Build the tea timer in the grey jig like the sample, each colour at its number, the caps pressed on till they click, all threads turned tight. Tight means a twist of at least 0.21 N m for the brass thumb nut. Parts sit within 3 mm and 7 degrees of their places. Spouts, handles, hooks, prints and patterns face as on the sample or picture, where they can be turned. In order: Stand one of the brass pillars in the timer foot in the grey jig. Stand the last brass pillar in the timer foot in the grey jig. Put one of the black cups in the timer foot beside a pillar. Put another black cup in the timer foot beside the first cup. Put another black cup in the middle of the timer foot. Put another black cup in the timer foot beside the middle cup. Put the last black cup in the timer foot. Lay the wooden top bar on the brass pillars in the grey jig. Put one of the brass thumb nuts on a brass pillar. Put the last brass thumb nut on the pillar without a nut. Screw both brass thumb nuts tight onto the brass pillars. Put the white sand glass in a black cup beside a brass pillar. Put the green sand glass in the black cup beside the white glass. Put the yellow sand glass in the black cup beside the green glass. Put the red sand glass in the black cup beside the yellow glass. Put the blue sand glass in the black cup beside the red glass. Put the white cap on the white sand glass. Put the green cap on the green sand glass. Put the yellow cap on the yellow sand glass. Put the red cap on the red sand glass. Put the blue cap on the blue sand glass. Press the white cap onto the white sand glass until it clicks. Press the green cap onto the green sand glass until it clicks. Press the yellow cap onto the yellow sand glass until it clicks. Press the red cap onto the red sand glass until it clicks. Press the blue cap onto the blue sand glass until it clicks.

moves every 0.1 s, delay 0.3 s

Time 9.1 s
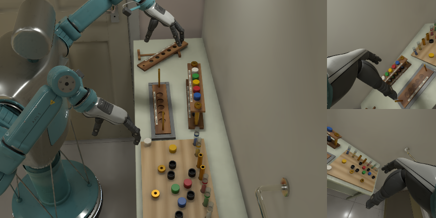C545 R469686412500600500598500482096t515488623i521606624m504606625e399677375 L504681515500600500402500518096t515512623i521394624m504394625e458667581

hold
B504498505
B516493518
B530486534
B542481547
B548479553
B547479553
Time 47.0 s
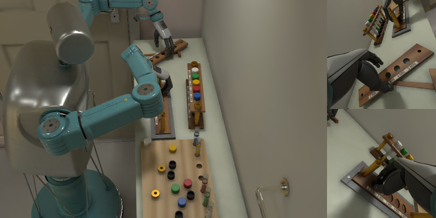C545 R501753531500600500600500506018t515530624i521562625m504564625e491698458 L505753602499600500434499575068t515495624i521412626m505412625e421707625

R500507502
R500507501t500511497i500494499m501495499e500509503
Rt500504499i500498499m500498499e501509500
Rt500499500i500501500m500501500
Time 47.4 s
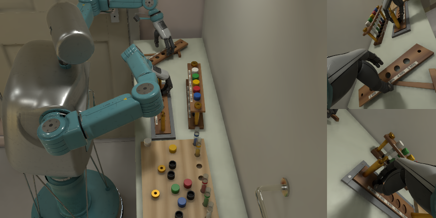C545 R501755531500600497600500506018t515530624i521562625m504564625e490698459 L505753602499600500434500575068t515495624i521412626m505412625e421707625

Rt500499500
Rt500498500i500502500m500502500
Rt500498500i500502500m500502500
Rt500496500i500505500m500504500
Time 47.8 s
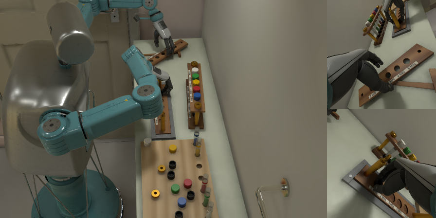C545 R501756531500600497600500506021t515529624i521563625m504565625e491701460 L505753602499600500434500575068t515495624i521412626m505412625e421707625

Ri500503500m500504500
Ri500503500
Ri500502500
Rt500499500
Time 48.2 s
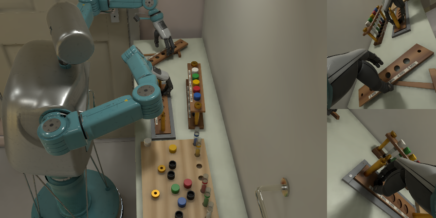C545 R501756531500600497600500506027t515526624i521567625m504568625e491701460 L505753602499600500434500575068t515495624i521412626m505412625e421707625

hold
Ri500501501
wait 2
R500485497t500498500i500501500m500502500
R501471492500501501500
R503465478500503500500e504478482
R505466465500506500500e505470470
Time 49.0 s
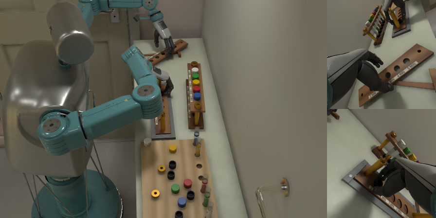C545 R501756531500600497600500506031t515524624i521570626m504570625e491701460 L505753602499600500434500575068t515495624i521412626m505412625e421707625

R506467457500507500500e502461463
R505469454500507500500e499462460
R505473452500507500500e499472458
R506477450500508500500e495473455
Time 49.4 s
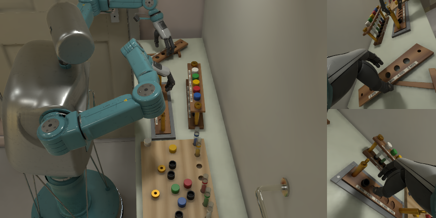C545 R502743523500600498600500502034t515522624i521571626m504572625e492692452 L505753602499600500434500575068t515495624i521412626m505412625e421707625

R507482449500508500500e493478455
R507486448500508500500e494489454
R507492447500508501500e494497452
R507498446500509501500
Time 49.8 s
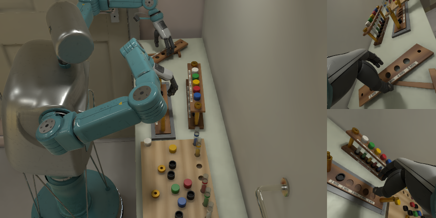C545 R504731503500600499600499491035t515522624i521571626m504572625e491678434 L505753602499600500434500575068t515495624i521412626m505412625e421707625

R506504446500509500500
R507507446500508500500
R507510447500508500500
R506513448500508500500e483514455
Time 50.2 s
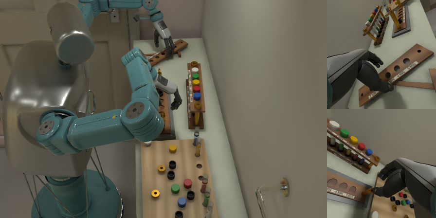C545 R506728480500600500598500479035t515522624i521571626m504572625e488676413 L505753602499600500434500575068t515495624i521412626m505412625e421707625

R506516449500508500500e480515457
R506519450500508500500e478518458
R505525457500507500500e481520467
R504530467499505500500
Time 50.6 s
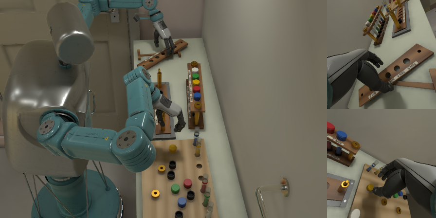C545 R509732458500600500595500468035t515522624i521571626m504572625e482681392 L505753602499600500434500575068t515495624i521412626m505412625e421707625

R503531480499503500500
R501528491
R500517497
R500506500
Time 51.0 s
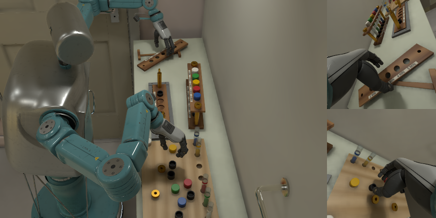C545 R511742440500600501591500459035t515522624i521571626m504572625e474690378 L505753601499600500434500575068t515495624i521412626m505412625e421707625

hold
hold
hold
R500505500
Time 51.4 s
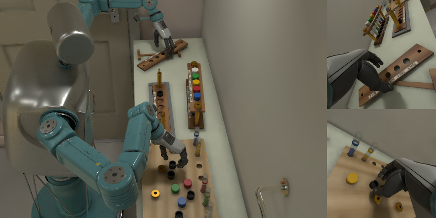C545 R511750437500600500591500458035t515522624i521571626m504572625e473694376 L505753602499600500434500575068t515495624i521412626m505412625e421707625

R500510500t501503500i500497500m500497500
R500512500t501505500i500494500m500495500
R500510501m500495500
R500506501t500504500i500494500m500495500
Rt500503500i500495500m500495500
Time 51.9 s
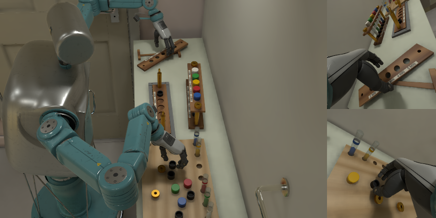C545 R511752437500600500591500458034t515522624i521571626m504572625e474695376 L505753602499600500434500575068t515495624i521412626m505412625e421707625

Rt500503500m500495500
Rt500501500m500499500
Rt500505498i499496498m501500499
R500498500t501510498i499493498m501499499
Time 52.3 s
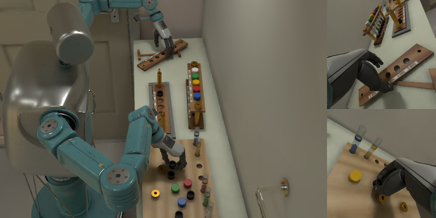C545 R511754437500600500591500458022t515527624i522564626m504565625e474696377 L505753602499600500434500575068t515495624i521412626m505412625e421707625

R500487503t501511497
R499474510500499500500i500492498m500497499e502483505
R497468524500496500500t501511497i500491497m500496498
R495468536500494500500i499490497
